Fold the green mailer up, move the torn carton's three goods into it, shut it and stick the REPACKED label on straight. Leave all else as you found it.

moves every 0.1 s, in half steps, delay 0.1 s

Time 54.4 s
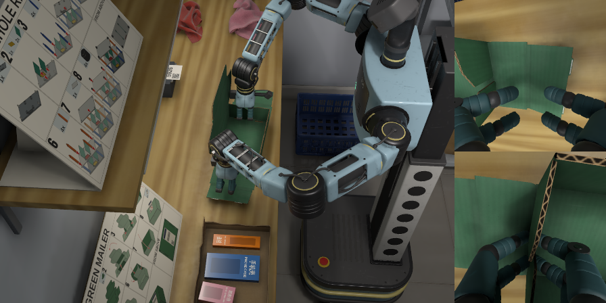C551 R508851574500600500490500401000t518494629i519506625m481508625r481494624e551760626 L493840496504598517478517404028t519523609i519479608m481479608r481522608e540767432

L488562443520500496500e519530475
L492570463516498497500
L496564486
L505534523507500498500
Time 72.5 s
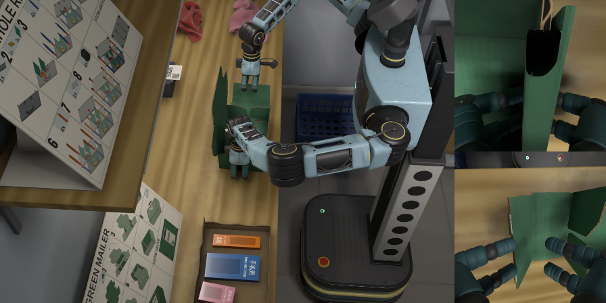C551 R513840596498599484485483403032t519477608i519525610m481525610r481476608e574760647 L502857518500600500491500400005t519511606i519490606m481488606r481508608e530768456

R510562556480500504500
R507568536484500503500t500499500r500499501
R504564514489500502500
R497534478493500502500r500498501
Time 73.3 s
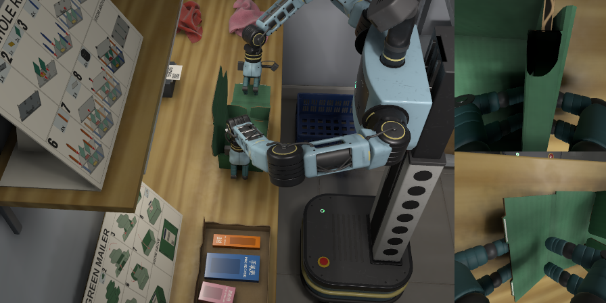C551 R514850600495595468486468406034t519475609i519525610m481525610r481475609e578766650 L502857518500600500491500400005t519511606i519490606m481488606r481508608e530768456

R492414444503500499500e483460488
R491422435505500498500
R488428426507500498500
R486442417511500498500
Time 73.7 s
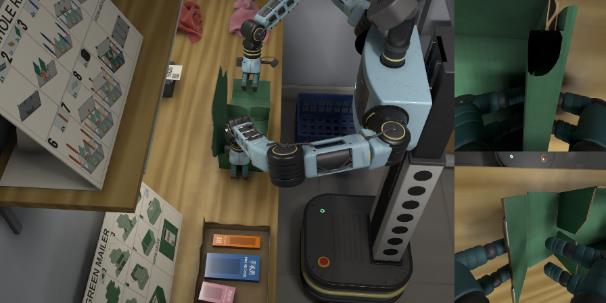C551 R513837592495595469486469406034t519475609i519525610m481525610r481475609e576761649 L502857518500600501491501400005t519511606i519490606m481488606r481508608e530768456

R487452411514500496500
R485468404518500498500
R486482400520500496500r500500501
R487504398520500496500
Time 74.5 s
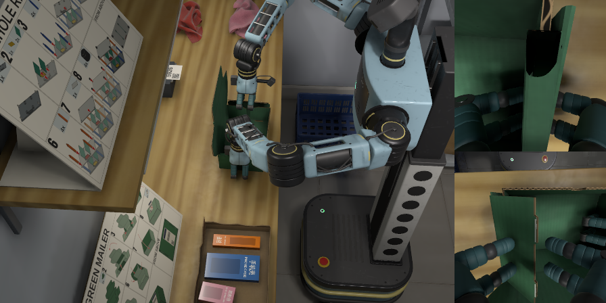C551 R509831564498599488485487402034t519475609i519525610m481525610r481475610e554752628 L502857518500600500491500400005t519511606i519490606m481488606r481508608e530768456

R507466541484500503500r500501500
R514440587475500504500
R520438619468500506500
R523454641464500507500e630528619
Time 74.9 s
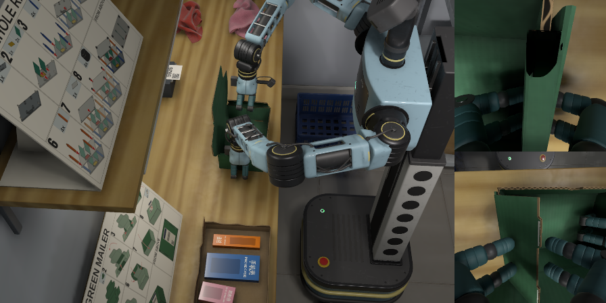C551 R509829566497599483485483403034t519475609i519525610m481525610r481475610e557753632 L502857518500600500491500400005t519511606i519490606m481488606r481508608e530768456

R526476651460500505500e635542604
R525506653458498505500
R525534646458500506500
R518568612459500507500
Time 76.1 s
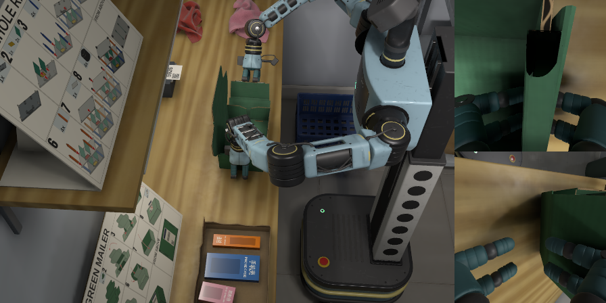C551 R513840592490578438488437423034t519475609i519525610m481525610r481475610e584769653 L502857518500600500491500400005t519511606i519490606m481488606r481508608e530768456

R489476422491500501500
R490486420493500502500e459492484
R487496421499500502500
R490512431513500498500
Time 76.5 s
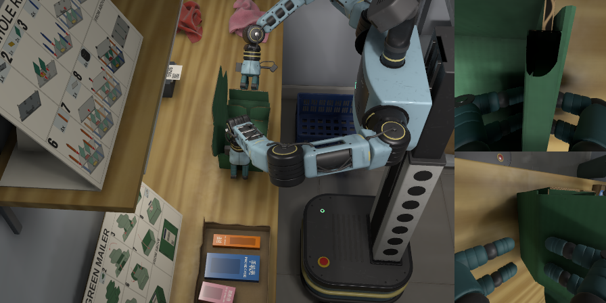C551 R511837581490575435489434426034t519475609i519525610m481525610r481475610e579769651 L502857518500600500491500400005t519511606i519490606m481488606r481508608e530768456

R492528442531500496500i500501500
R497542461549500492500
R498550476563500490500i500503501m500502501
R499550489572500489500e409434407
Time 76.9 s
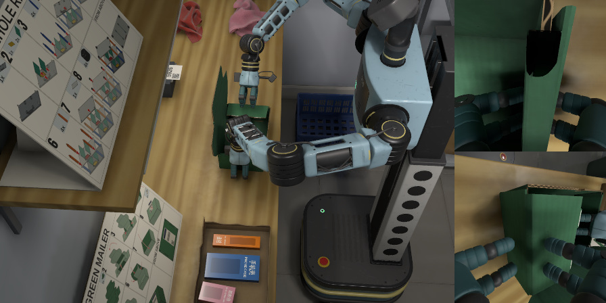C551 R510840570492582444488443419033t519475609i519524609m481524608r481475610e569764645 L502857518500600500491500400005t519511606i519490606m481488606r481508608e530767456

R498544499575500490500i500501501e414446400
R497538503573502491500m500501502e423464399
R497530503567502491500e434480403
R497520501548502496500m500501501
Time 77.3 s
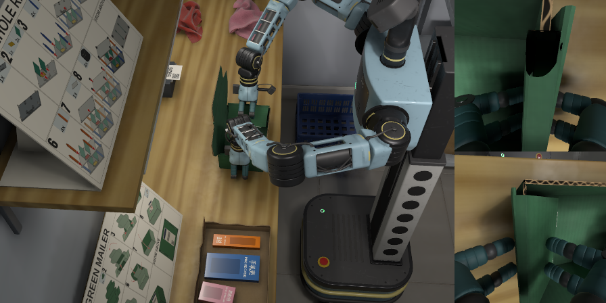C551 R510848570497598479486479403034t519475609i519525609m481525609r481475610e556756631 L502857518500600500491500400005t519511606i519490606m481488606r481508608e530768456

hold
hold
R501502503504500499500
Rm500499500
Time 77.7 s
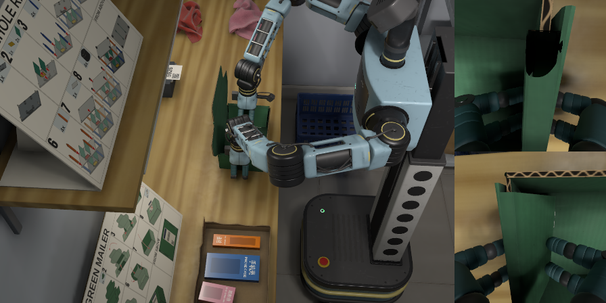C551 R509850571499600499484499401034t519475609i519525610m481526610r481475610e550754622 L502857518500600500491500400005t519511606i519490606m481488606r481508608e530768456

hold
Rm500499499
R500502500t500505500m500501500r500504499
R501514503m500501500
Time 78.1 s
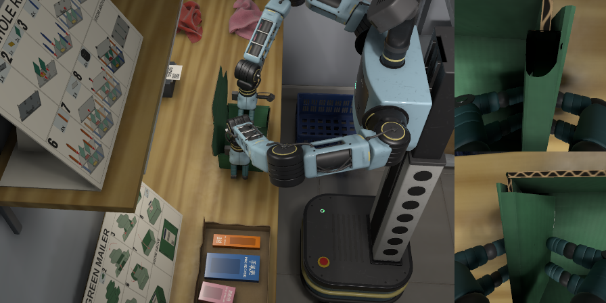C551 R510850571500600500485500401034t519475609i519526610m481526610r481476610e550754621 L502857518500600500491500400005t519511606i519490606m481488606r481508608e530768456

R502524507t500505500m500500501r500506499
R503526510t500500499r500505500
R502520507t500499500r500505500
R502512505r500505500
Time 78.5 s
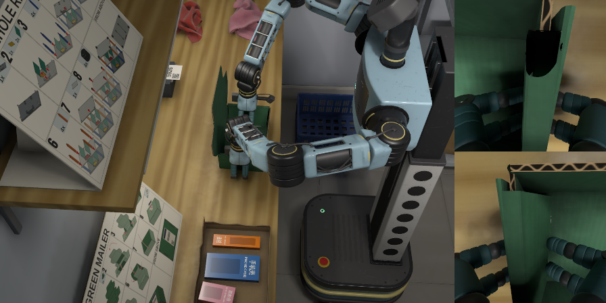C551 R510853572500600500485500401030t519479609i519526610m481526611r481481609e550756621 L502857518500600500491500400005t519511606i519490606m481488606r481508608e530768456

R501508504r500505500e500516506
R501508504r500501500e502520511
R501508504t500505497i500492496m500492496r500506496e502522511
R502508505t500509494i500485492m500485492r500511491
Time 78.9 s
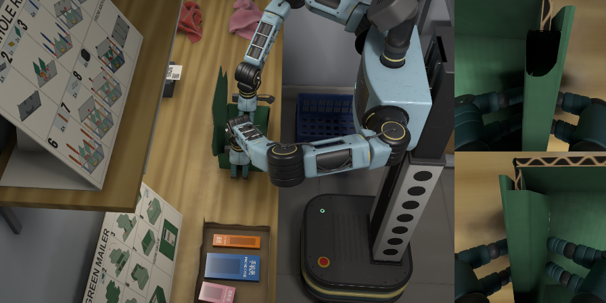C551 R510854572500600500485500401031t519479609i519525610m481526611r481485609e550757622 L502857518500600500491500400005t519511606i519490606m481488606r481508608e530768456

R502508507t500512492i500481488m500480488r500515487
Rt500508494m500482489r500514488
Rt500505495i500487492m500487492r500513490
Rt500506496i500489495m500490494r500513494
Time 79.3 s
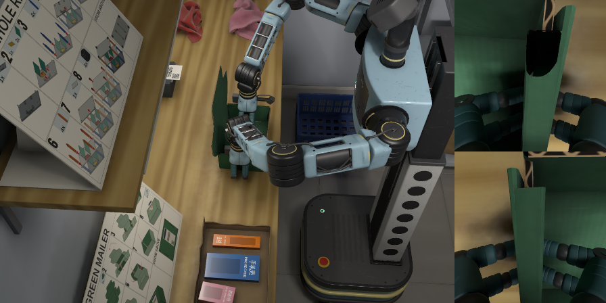C551 R510856574500600500484500401008t519488606i519512603m481513604r481492603e550759624 L502857518500600500491500400005t519511606i519490606m481488606r481508608e530768456

Rt500508496r500513495
hold
R501500498t500505497m500492494r500513492
Ri500491494
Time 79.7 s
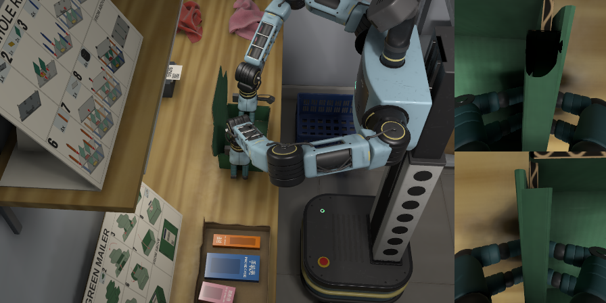C551 R510856574499600500484500401004t519492605i519512605m481513605r481493605e550759624 L502857518500600500491500400005t519511606i519490606m481488606r481508608e530768456

R501500498500500500500 L501500498
Ri500491493
Rt500504497
Rm500491493
hold
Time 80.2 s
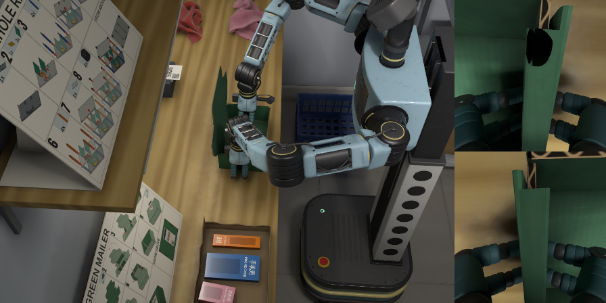C551 R510856574499600500483500401004t519492605i519512604m481513605r481493605e551759624 L502857518501600500491500400005t519511606i519490606m481488607r481508608e530768456

Lm500507495
hold
R503500499501496498500
R505500498501494498500
Rt500504498r500513491
Rt500503498
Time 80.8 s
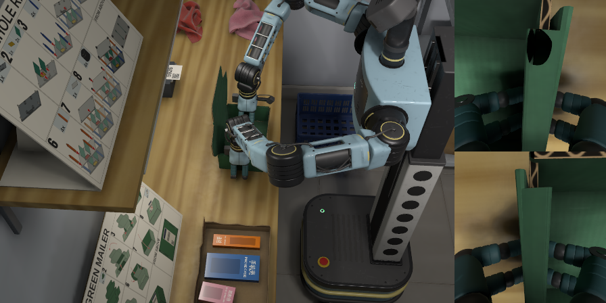C551 R510856574500600500484500401004t519492605i519512604m481513605r481493605e550759624 L502857518501600500491500400005t519511606i519490606m481488607r481508608e530767456

R503500499i500490493
Rr500513490
hold
Ri500491493m500492493
R503508499t500501500i500494496m500495496r500510493
R503518499t500499501i500496498m500498498r500508496
R503528499t500498502i500498499m500499499r500506497
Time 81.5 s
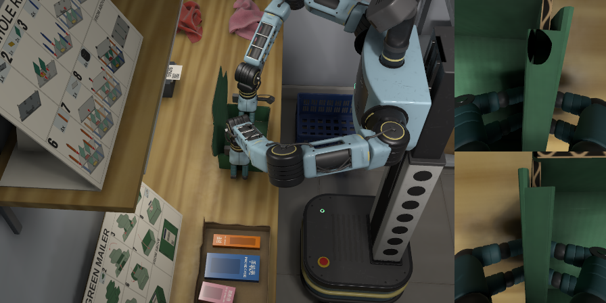C551 R510856574500600500485500401005t519492606i519512605m481513605r481493605e550759624 L502857518501600500491500400005t519511606i519490606m481488607r481508608e530767456

R503536499t500497502i500499500m500501500r500504498
R503536499t500499500i500501502m500502502r500502502
Rt500499499
Ri500501502m500502501r500502502
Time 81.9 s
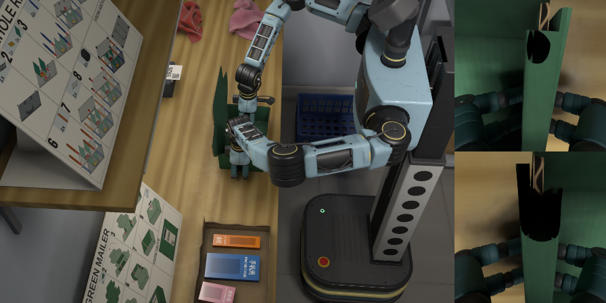C551 R510857573499600500485499401008t519489607i519514605m481515606r481492605e550760624 L502857518501600500491500400005t519511606i519490607m481488607r481508608e530768456

Rt500499500
hold
Ri500501501m500501501
hold
Rm500501501
Rr500502500
R498502499500500500500
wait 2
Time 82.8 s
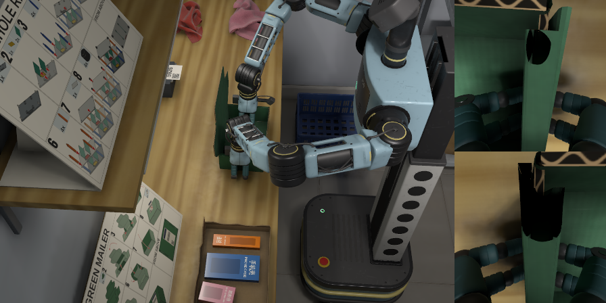C551 R510857573499600499485499401009t519489607i519514606m481516606r481492607e550761624 L502857518501600500491500400005t519511606i519490607m481488607r481508608e530768456

Rr500503499
R500504500
hold
hold
R501514503
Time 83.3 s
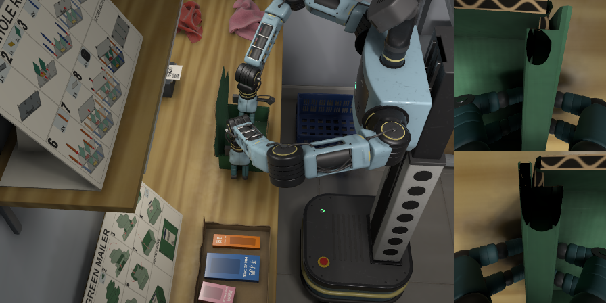C551 R510857573499600499485499401010t519489607i519515607m481517607r481491608e550760624 L502857518501600500491500400005t519511606i519490607m481488607r481508608e530768456

R503526503503500497500
R505530504
hold
hold
hold
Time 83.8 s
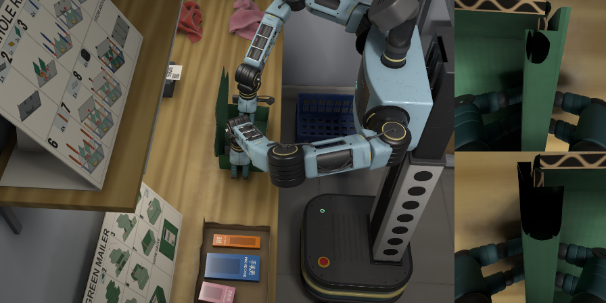C551 R510857573500600499485499401010t519489607i519515606m481516606r481492607e550761624 L502857518501600500491500400005t519511606i519490607m481488607r481508608e530768456

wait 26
Li500506495
Lt500498499
hold
hold
Lt500497498
hold
hold
hold
hold
hold
hold
hold
hold
hold
hold
hold
hold
Lr500491494
hold
hold
hold
Lr500491493
hold
hold
hold
hold
hold
hold
hold
hold
hold
hold
hold
R504508506t500499501i500501502m500501502r500502500 L499488502500506500500t500498499i500504497m500505496r500493495
R504492506t500492509i500507510m500507510r500494509 L499476502500512500500t500499500i500501499m500502499r500498499
R502488505t500475521i500523521m500522521r500474521 L499476502500512500500t500501500i500499500m500499500r500501500
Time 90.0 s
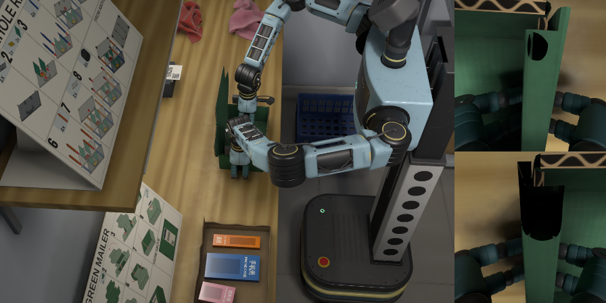C551 R510857574500600500485500401011t519488607i519515606m481517606r481492607e550761624 L502857518501600500490500400005t519511607i519489607m481488607r481508608e530768456

R503486503t500466521i500532523m500531523r500461522 L500478500t500503500i500497500m500497500r500503500
R504474501t500465515i500532518m500531518r500463515 L503468499t500505499i500496499m500495499r500504499
R503462503t500469507i500530510m500528510r500468506 L500448500t500515504i500485503m500486504r500518501
R501424503t500482501i500531504m500529504r500478501 L498414499t500525515i500472517m500474519r500535514
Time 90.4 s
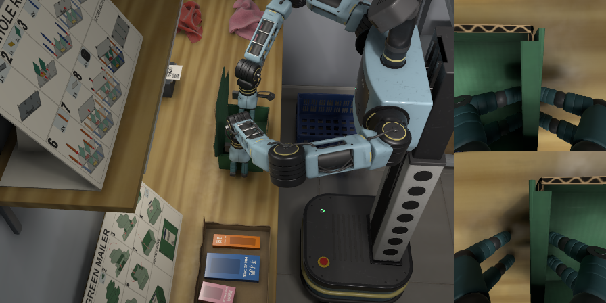C551 R510852574500600500485500401057t519459630i519532627m481533627r481463630e552758625 L502853518500600500485500401011t519514607i519486607m481485607r481512609e530766455

R501376504502496501500t500497500i500521500r500493500 L499384491t500531523i500468523m500470523r500535521e512444477
R509342516502482501500t500504500i500503500m500503500r500501500 L500368464t500525518r500523517e521438458
R513332536502464501500i500494500m500494500 L500372434m500486508r500511509e532442437
R516338563501442498500i500492500 L496400397t500506502i500493503m500492503r500505503e545460414
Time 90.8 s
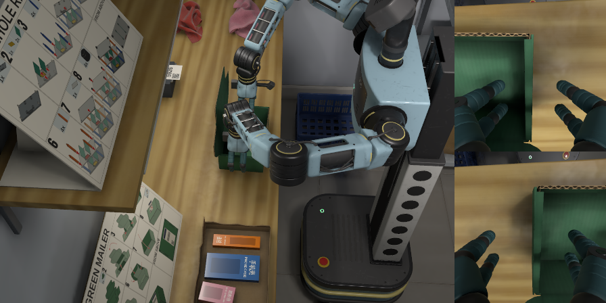C551 R510837575500600500488500401098t519446631i519560631m481559631r481446631e556751629 L501837517500600500485500401074t519546629i519456628m481457628r481546627e532758450

R516346582501422498500 L489430367501498498500e556478399
R510356592503402499500 L487456347r500502501
R501364589504390501500 L486472339498496499500
R476382570508380507500e532482517 L487486335498496499500
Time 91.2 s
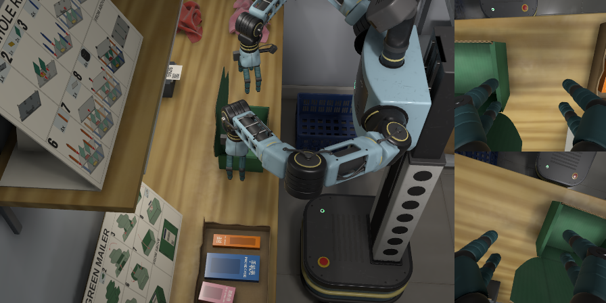C551 R512812586500600500525500403088t519448631i519552631m481552632r481448631e567744638 L499823499500600501486501401086t519551631i519449631m481449631r481551631e541753435

R451400549509376510500e504482495 L486496332
R431420527512378513500e484484480 L484506332498496499500
R423436514512384513500e472488471 L482512331
R430450506511402512500 L484516332498496499500
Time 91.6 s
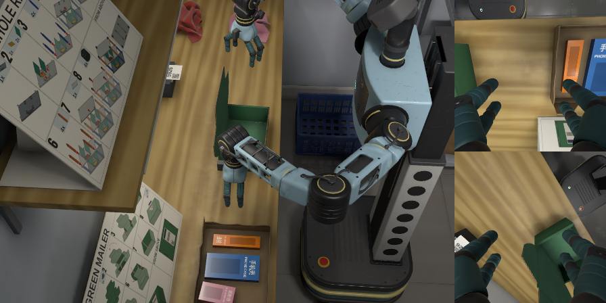C551 R506795595495600502579505439088t519448631i519552631m481552632r481448631e571742639 L497821473500600501487501401087t519552631i519449631m481449631r481552631e552756420

R444462504509422511500 L486518334
R465476503506452508500 L485516340498496499500
L488516352
R495494502501490503500 L490514376
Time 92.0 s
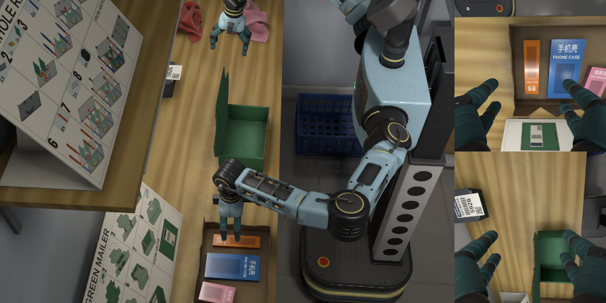C551 R496788596488599503597512481088t519448631i519552631m481552632r481448631e567741636 L494824447501600501489502401087t519552631i519449631m481449631r481552631e562760412

R499498502 L494510401496498501500e513504492
L496508437
L499504466
hold
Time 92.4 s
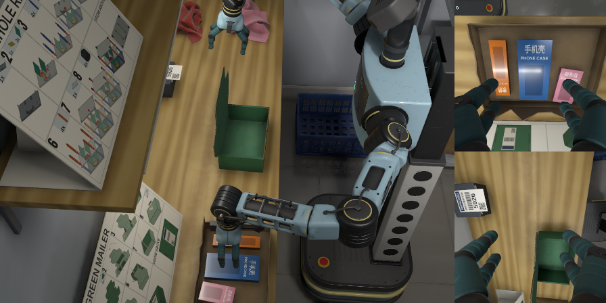C551 R495787596487599503598513486088t519448631i519552631m481552632r481448631e567741635 L492825430501600501490501400087t519552631i519449631m481449631r481552631e566762410

hold
L502498501
hold
hold
hold
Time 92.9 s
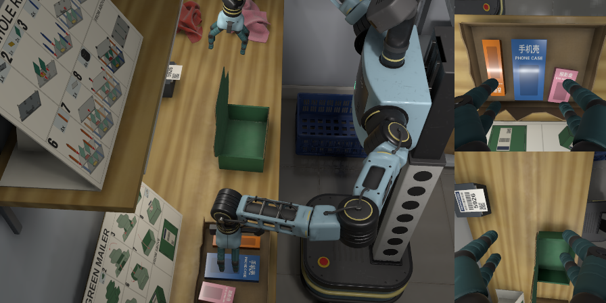C551 R495787596487599503598513486088t519448631i519552631m481552632r481448631e567741635 L492826428501600500490500400087t519552631i519449631m481449631r481552631e566762410

R503500503
R505500504 L504498501
hold
hold
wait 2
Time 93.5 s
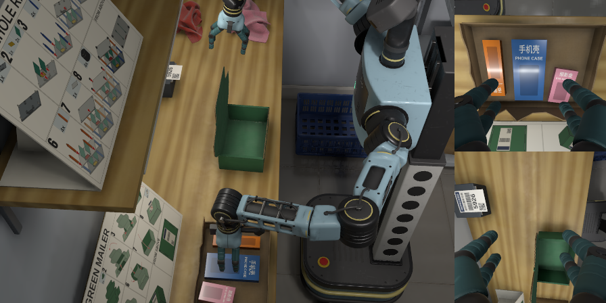C551 R495788596487599503598513485088t519448631i519552631m481552632r481448631e567741636 L492825428500600500490500400087t519552631i519449631m481449631r481552631e566762410

Lt500502500i500498500m500498500r500502500
Lt500506501i500493501m500493501r500506501
Lt500511501i500488501m500489501r500511501
Lt500512500i500488500m500488500r500512500
Li500491499r500509499
hold
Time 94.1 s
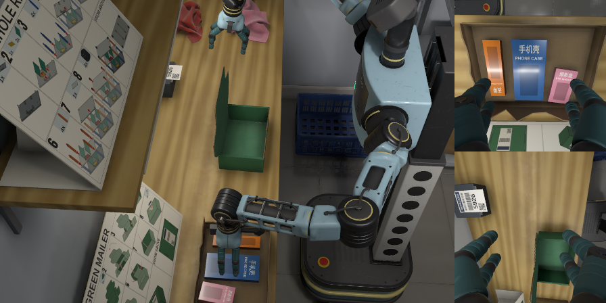C551 R495788596487599503598513485088t519448631i519552631m481552632r481448631e567741636 L492826428501600500490500400108t519562631i519438632m481439632r481561632e566762410

Li500498500
Lm500499500
hold
Rt500499500i500502500m500501500r500499500
Rt500494501i500506501m500506501r500494501
Rt500489500i500511500m500511500r500489501
Rt500488500i500512500m500512500r500488500
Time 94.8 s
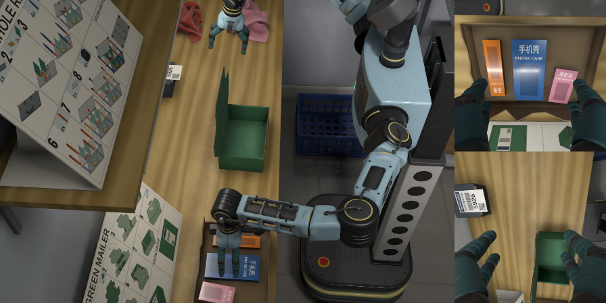C551 R495788596487599503598513485095t519444632i519555632m481555632r481445631e567741636 L492826428501600500490500400112t519566631i519434631m481434631r481566631e566762410

Rt500492499m500509499
hold
Ri500502500
hold
Rt500504500i500496500m500495500r500505500 Lt500495500i500505500m500505500r500495500
Rt500512500i500488500m500488500r500512500 L504508501t500487500i500512500m500512500r500488500
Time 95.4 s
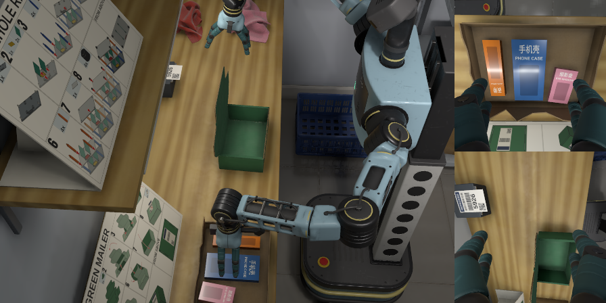C551 R495788596487599503598513485112t519434631i519566631m481566631r481434631e567741636 L492826428501600500490500400112t519566631i519434631m481434631r481566631e566762410

Rt500512500r500512500 L504520501t500488500r500488500
Rt500511500i500490500m500489500r500511500 L506534502t500490500i500511500m500511500r500490500
Rt500511500i500490500m500490500r500511500 L505542504i500504500m500503500r500496500
Rt500512500i500490500m500489500r500511500 L507546505i500504500m500504500r500497500
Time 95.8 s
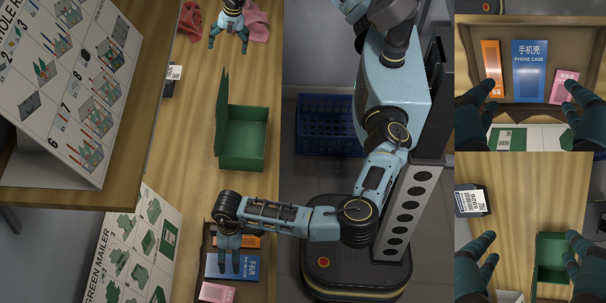C551 R495788596487599503598513485091t519447631i519554632m481554632r481446631e567741636 L493828428501600500490500400091t519553631i519445632m481446632r481554631e566763410

Rt500511500i500490500m500490500r500511500 L507548505t500495501i500507501m500507501r500492501
Rt500511500i500490500m500490500r500511500 L507544505t500499500i500502500m500502500r500498500
Rt500512500i500490500m500490500r500511500 L505540504502500501500t500495500i500506500m500506500r500493500
Rt500512500i500490500m500489500r500511500 L503538503t500502499i500498499m500499499r500502499
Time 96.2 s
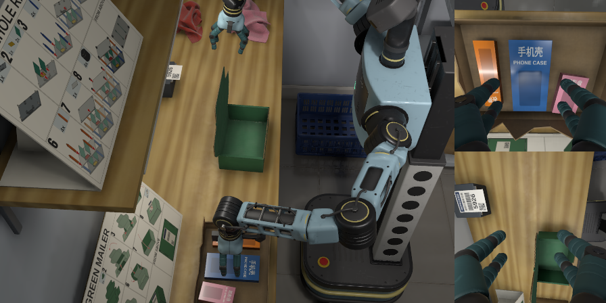C551 R495788596487599503598513485067t519461631i519543632m481543632r481459631e567741636 L493836429501600500490500400081t519548632i519451632m481451632r481548632e566764410

Rt500512500i500489500m500489500r500512500 L503542503i500498499
Rt500505500i500488500m500488500r500512500 L502544501
Rt500505499i500488499m500493499r500506499 L502544501
Ri500494499m500494499r500505499 L502544501m500499500
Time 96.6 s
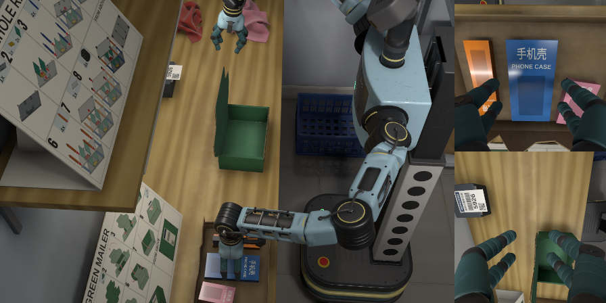C551 R495788596487599503598513485041t519474631i519531632m481530632r481472632e567741636 L493843429501600501490501400084t519550631i519450631m481450631r481549631e565766411

Ri500497499r500504499 L504542501
Rt500507498i500490497m500488497r500512497 L504532501
Rt500501500i500496499m500496499r500503499
Rt500507499i500488497m500489497r500510497
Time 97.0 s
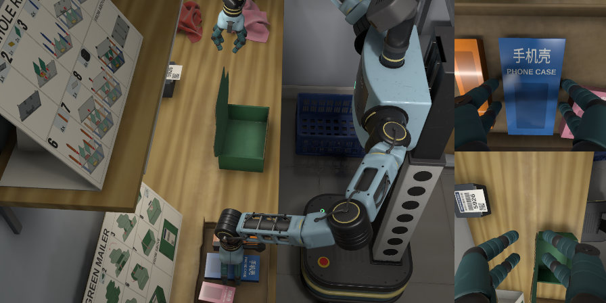C551 R495788596487599503598513485029t519478630i519523630m481523631r481479630e567741636 L493850429501600501490501400084t519550631i519449631m481450631r481550631e563767412

Rt500497502i500503502m500504502r500495502
Rt500497501i500504502m500504502
Rm500506502
Lt500494500i500505500m500505500r500495500
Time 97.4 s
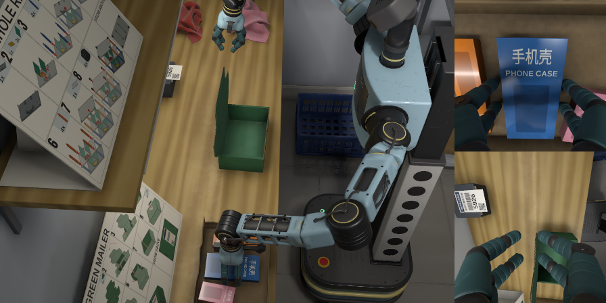C551 R495788596487599503598513485025t519479631i519520631m481520631r481480630e567741636 L494851429501600501490501400084t519550631i519449631m481450631r481550631e563767412

Lt500488500i500512500m500512500r500488500
Ri500501500 Li500512500
Lt500497500i500505500m500504500r500496500
Lt500496500i500509500m500508500r500492500
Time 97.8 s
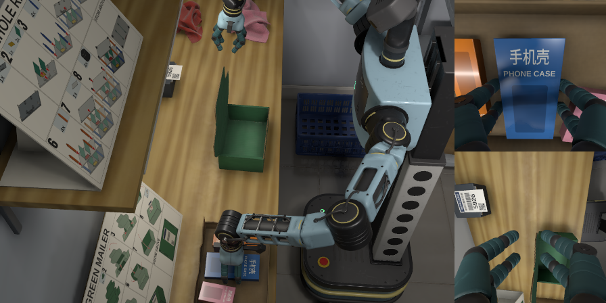C551 R495788596487599503598513485030t519477631i519523631m481523631r481477631e567741636 L494851429501600501490501400073t519544631i519454631m481455631r481545631e563767412

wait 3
L502496501
L502482501
L502462501e504488499
L502438501e510482495
L502418501e513482494
L501404503e517480493
